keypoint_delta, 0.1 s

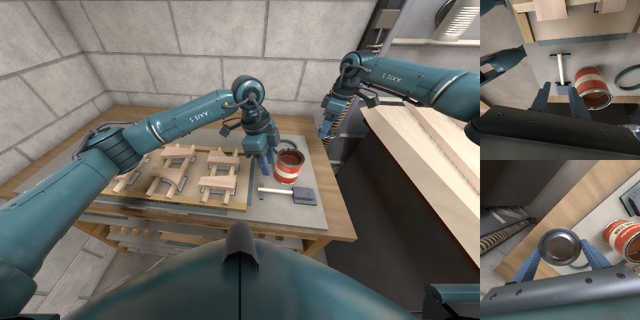R 312 338 483, 0 100 0, -60 0 -80, 79. L 81 338 304, 32 94 -14, 42 -1 91, 36. Base. Head 0 46. Camera 484, 0 72 69, 100 0 0

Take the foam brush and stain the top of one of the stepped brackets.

R500500500494500492506500508 L485521489521489515546488507 B500500500 E501500
